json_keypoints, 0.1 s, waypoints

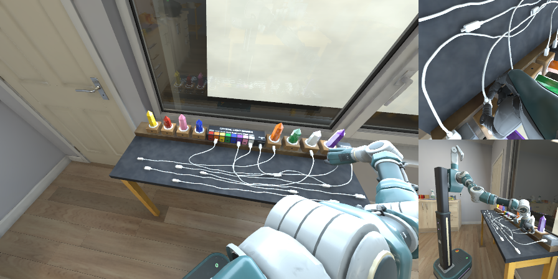R 114 -815 63, 22 -71 -67, 56 65 -51, 1, tips 18 36 106, 19 58 108, 7 45 63, -10 42 56, -22 42 51. Base. Head -35 48. Camera 114 -52 694, 55 -38 -75, -57 -82 0
{"arm": {"points": [87.0, -729.6, 143.2, 107.7, -821.6, 68.3, 119.3, -808.1, 57.7], "thumb": [17.9, 35.5, 106.4], "index": [18.9, 57.8, 108.5], "middle": [6.8, 44.7, 63.0], "ring": [-10.1, 42.4, 56.0], "little": [-21.8, 41.6, 51.1]}, "base": [0.0, 0.0, 0.000], "head": [-0.608, 0.838]}

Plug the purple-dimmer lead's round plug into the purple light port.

{"arm": {"points": [89.0, -732.3, 133.1, 111.8, -823.0, 57.3, 122.6, -809.6, 47.1], "thumb": [20.5, 57.1, 91.7], "index": [23.3, 34.8, 90.3], "middle": [6.8, 44.7, 62.9], "ring": [-10.5, 42.0, 55.8], "little": [-21.4, 41.6, 51.0]}, "base": [-0.1, 0.0, 0.001], "head": [-0.606, 0.835]}
